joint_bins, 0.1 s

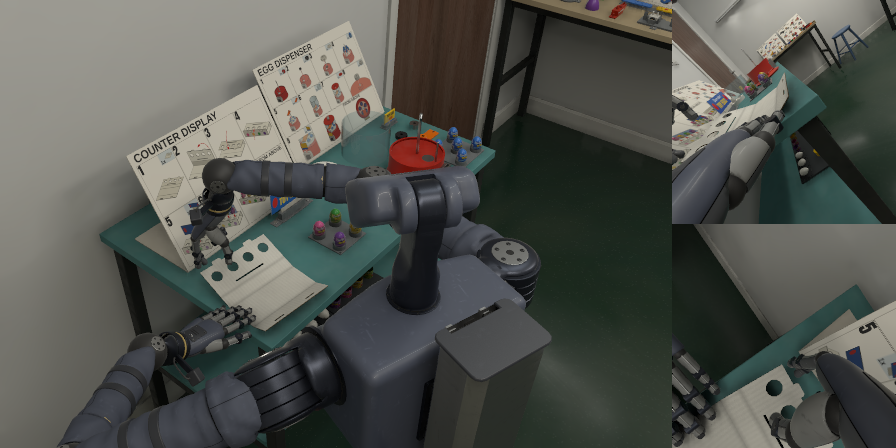R joints 89 -5 -86 52 83 -83 19, 578 86 883, -34 -27 -90, 71 55 -44, 65, tips 15 35 123, 22 117 119, 4 113 124, -9 34 65, -20 34 60. L joints 38 66 -62 111 110 -33 -58, 439 166 754, 11 -32 -94, -30 89 -33, 30, tips 55 -104 74, 27 -144 97, 4 -154 101, -18 -145 98, -40 -123 85. Torso joints 593. Base. Camera -496 493 1914, 65 -42 -64, -54 -84 1

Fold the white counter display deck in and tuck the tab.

125 131 127 135 126 130 132 171 128 128 128 128 128 128 128 128 128 128 128 128 128 128 128 128 128 128 128 128 128 128 38 128 128 128 128 128 128 128 128 128 128 128 127 128 128 128 128 128 128 128
